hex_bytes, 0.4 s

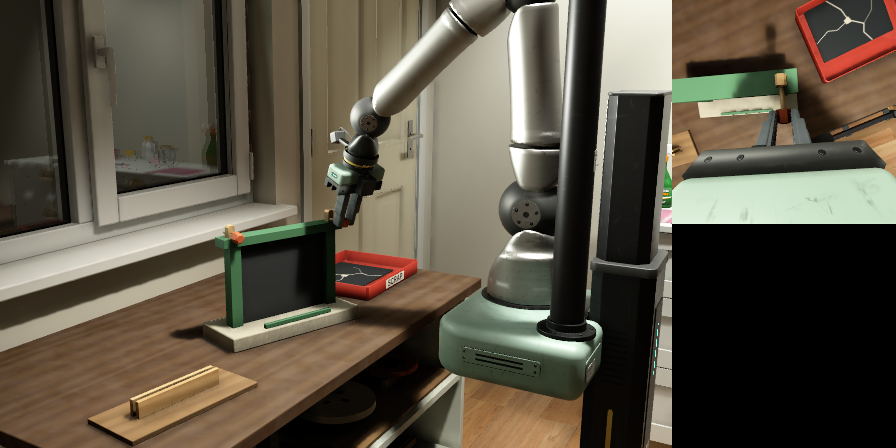R 16 296 1434, -22 94 27, 78 0 63, 19. Camera 515, 0 21 98, 100 0 0

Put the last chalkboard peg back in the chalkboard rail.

8EC801853800800800FFF
